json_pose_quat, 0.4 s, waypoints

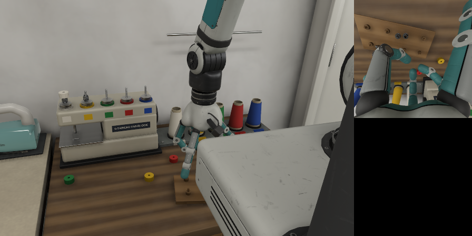R 432 100 115, 0 0 -100, 82 57 0, 24, tips 0 -20 132, 113 -36 129, 11 16 133, -11 16 133, -112 -36 130. Base. Camera -156 340 524, 86 -26 -44, -28 -96 2
{"arm": {"position": [0.432, 0.100, 0.115], "rotation": [0.002, 0.462, 0.887, 0.001], "gripper": 0.024, "thumb": [0.000, -0.020, 0.132], "index": [0.113, -0.036, 0.129], "middle": [0.011, 0.016, 0.133], "ring": [-0.011, 0.016, 0.133], "little": [-0.112, -0.036, 0.130]}, "base": [0.000, 0.000, 0.000]}

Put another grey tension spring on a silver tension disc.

{"arm": {"position": [0.391, 0.078, 0.080], "rotation": [0.001, 0.519, 0.855, 0.000], "thumb": [0.000, -0.020, 0.133], "little": [-0.113, -0.037, 0.129]}}
